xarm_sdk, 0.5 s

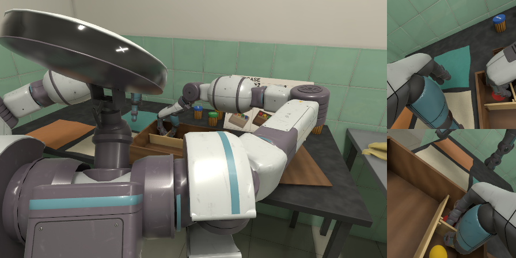R 768 -99 827, 5 1 -100, 39 92 3, 9, tips 22 43 153, 31 72 155, 6 72 154. L 758 39 947, 0 0 -100, -100 0 0, 119, tips 22 14 152, 30 -130 154, 6 -130 154. Base. Camera -237 -115 1334, 90 -9 -43, -9 -100 3
right.set_servo_cartesian([767.6, -98.9, 827.1, 178.1, 2.2, 156.9])
right.set_gripper_position(64)
right.move_thumb(22.0, 42.9, 152.5)
right.move_index(31.1, 72.3, 154.6)
right.move_middle(6.2, 72.3, 154.4)
left.set_servo_cartesian([758.3, 39.1, 946.9, 180.0, 0.0, -90.0])
left.set_gripper_position(850)
left.move_thumb(21.5, 13.6, 151.9)
left.move_index(29.9, -129.7, 153.6)
left.move_middle(5.8, -130.2, 154.5)
base.move(0.0, 0.0, 0.0)

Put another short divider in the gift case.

right.set_servo_cartesian([768.2, -99.4, 863.4, 178.7, 1.8, 155.9])
right.set_gripper_position(166)
right.move_thumb(20.9, 34.9, 152.7)
right.move_index(30.3, 80.6, 154.6)
right.move_middle(6.2, 80.6, 154.4)
